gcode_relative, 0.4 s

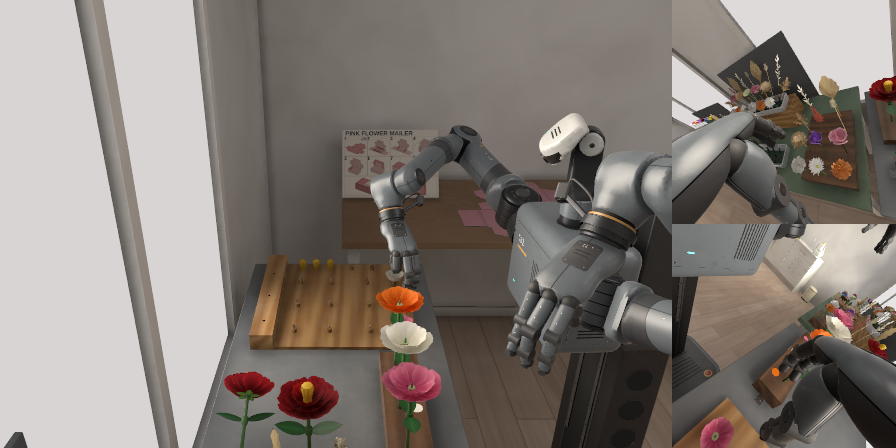R 387 -128 212, 1 1 -100, -20 98 1, 65, tips 17 5 124, 27 87 125, 6 86 125, -13 40 67. L 299 478 472, 1 0 -100, -82 -58 -1, 96, tips 17 13 122, 29 -106 123, 6 -107 125, -18 -107 121. Base. Camera 594 1067 910, -3 -91 -42, -100 4 -1

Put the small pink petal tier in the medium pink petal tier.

T1 G91 G1 X-6.0 Y-28.5 Z-75.3 A0.2 B0.0 C6.7 S61.6
T1 M100 (thumb) 0.1 -1.1 -1.0
T1 M100 (middle) 0.0 0.6 0.0
T1 M100 (ring) 0.0 0.0 1.8
